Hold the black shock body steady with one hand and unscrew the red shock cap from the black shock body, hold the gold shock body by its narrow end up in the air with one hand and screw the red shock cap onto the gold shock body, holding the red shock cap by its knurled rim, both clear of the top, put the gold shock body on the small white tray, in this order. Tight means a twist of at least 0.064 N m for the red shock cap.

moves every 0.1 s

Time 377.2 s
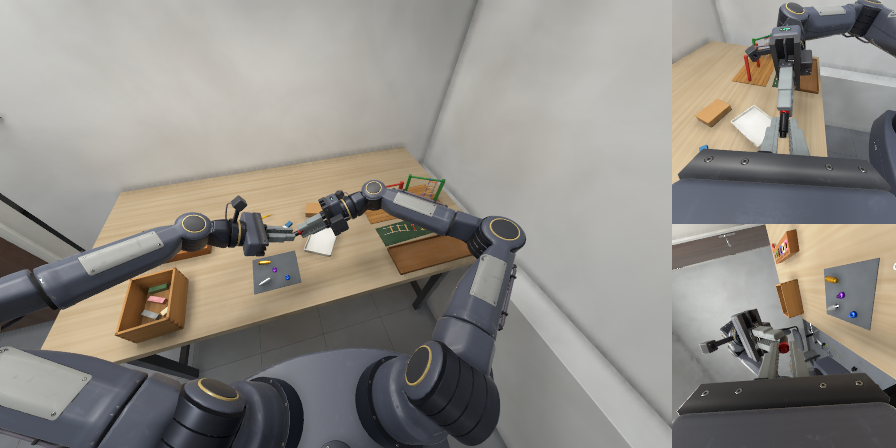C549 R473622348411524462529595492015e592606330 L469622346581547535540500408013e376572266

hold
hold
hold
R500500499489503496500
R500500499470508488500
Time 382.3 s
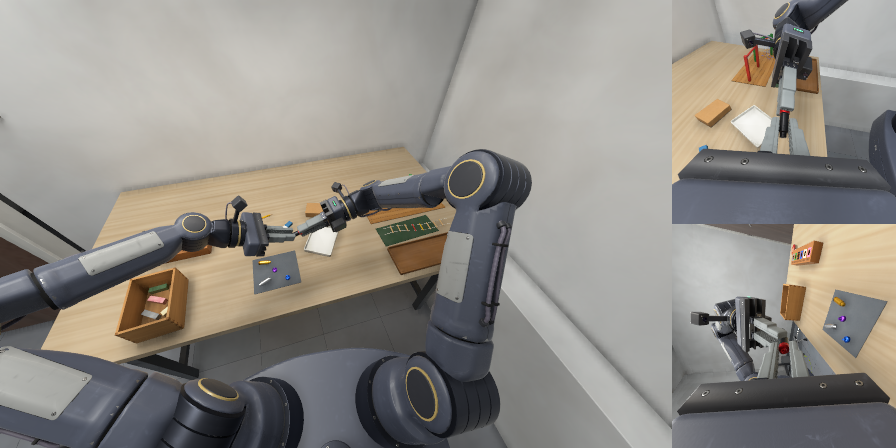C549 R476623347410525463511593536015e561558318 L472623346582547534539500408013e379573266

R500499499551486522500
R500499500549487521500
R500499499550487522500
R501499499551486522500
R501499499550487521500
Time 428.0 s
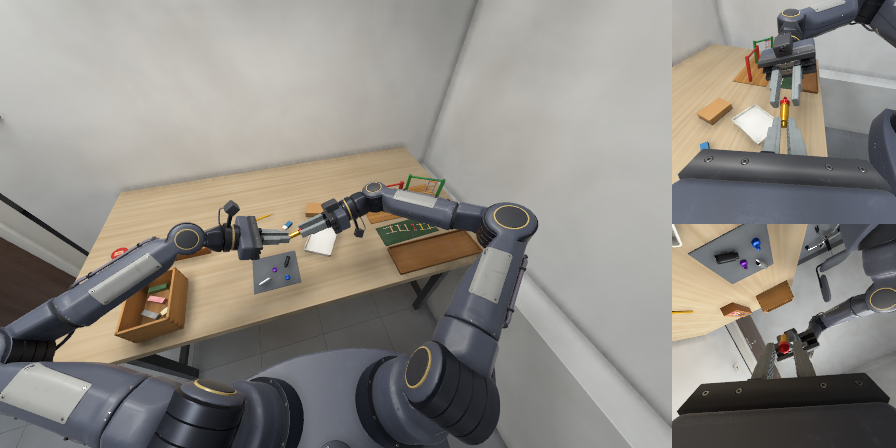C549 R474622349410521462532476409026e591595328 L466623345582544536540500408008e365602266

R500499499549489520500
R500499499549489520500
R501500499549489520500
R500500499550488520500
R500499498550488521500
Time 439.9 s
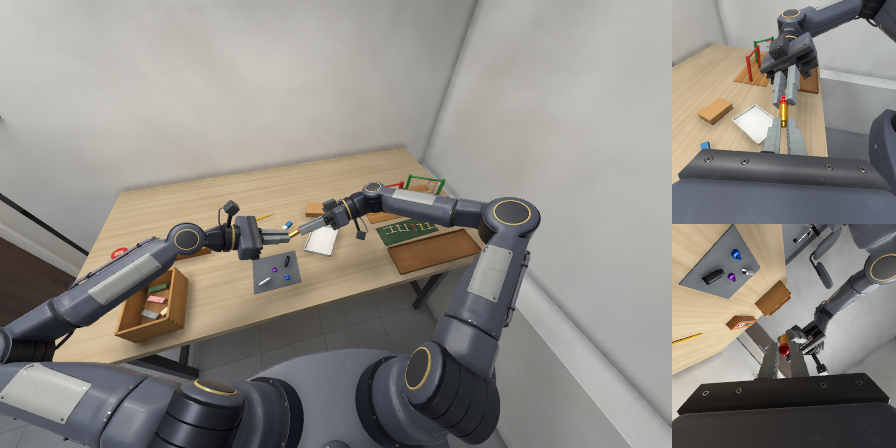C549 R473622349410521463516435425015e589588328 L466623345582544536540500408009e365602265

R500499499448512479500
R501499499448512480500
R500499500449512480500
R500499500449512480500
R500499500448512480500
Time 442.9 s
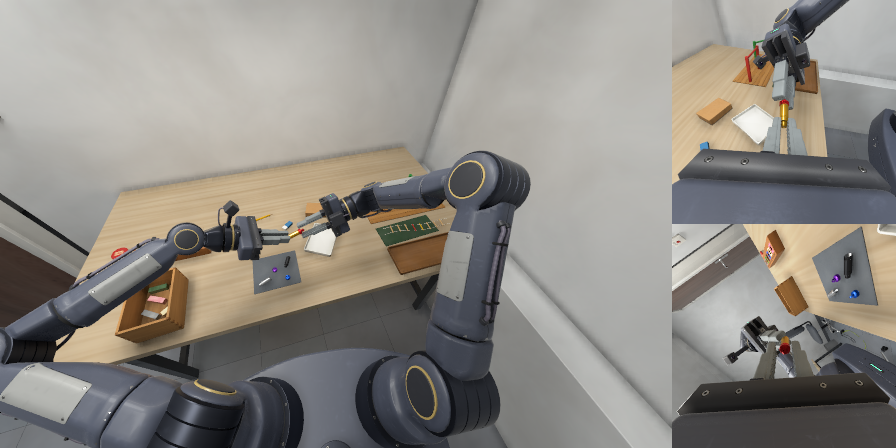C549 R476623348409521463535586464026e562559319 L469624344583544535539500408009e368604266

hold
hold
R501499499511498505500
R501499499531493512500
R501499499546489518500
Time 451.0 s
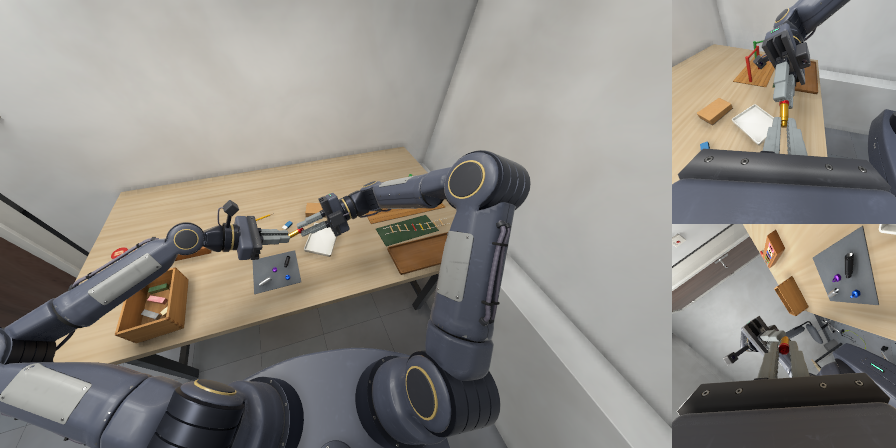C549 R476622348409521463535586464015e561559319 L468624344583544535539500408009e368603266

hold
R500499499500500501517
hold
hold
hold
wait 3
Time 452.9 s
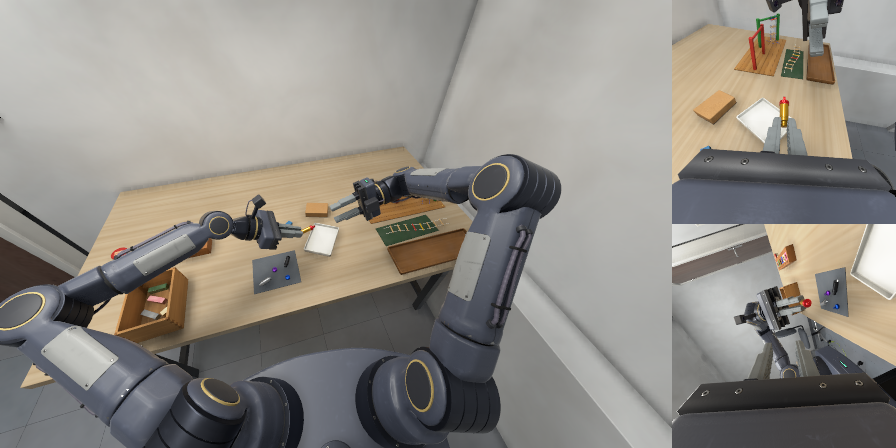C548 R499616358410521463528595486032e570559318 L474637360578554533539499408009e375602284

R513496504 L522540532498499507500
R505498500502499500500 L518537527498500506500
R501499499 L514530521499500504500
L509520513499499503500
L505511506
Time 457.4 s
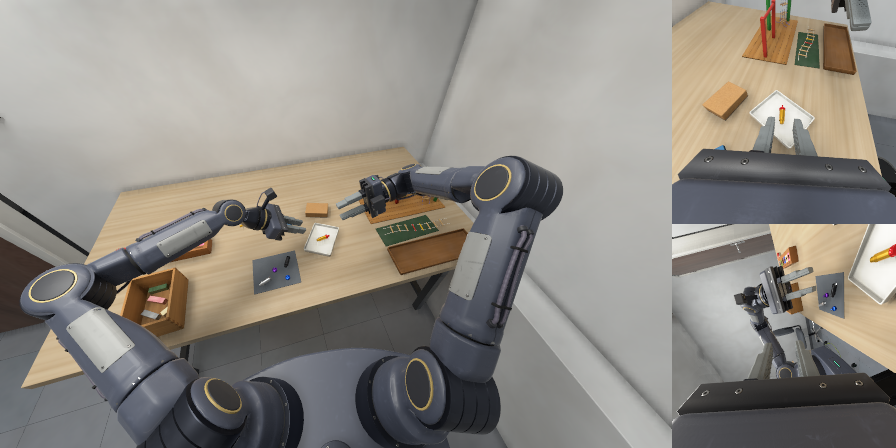C549 R501615360410521462527596490032e570559319 L471642370572562531540500408026e378599292

hold
hold
hold
hold
hold
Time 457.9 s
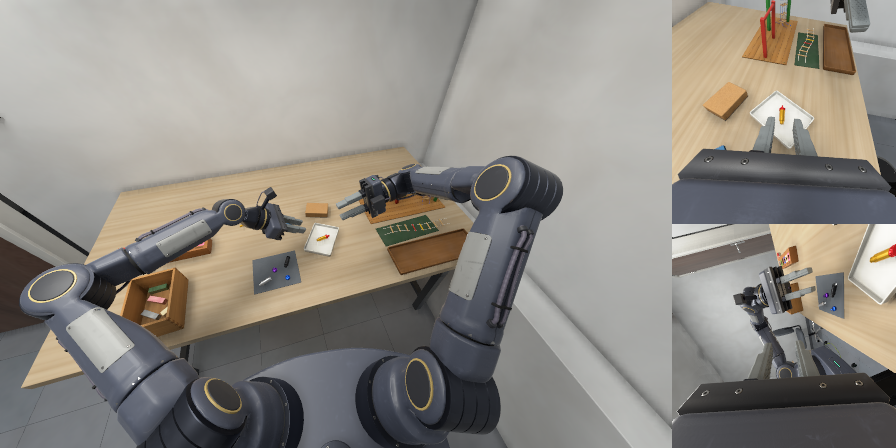C549 R501615361410521462527596490032e570559319 L471642370572562531540500408026e378599292

L500499499
hold
hold
hold
hold
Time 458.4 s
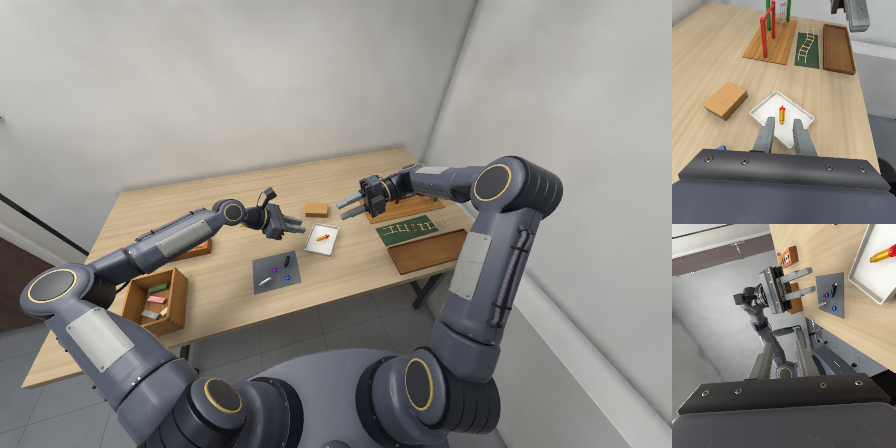C549 R501615360410521462527596490032e570559319 L471642370572562531540500408026e378599292

done
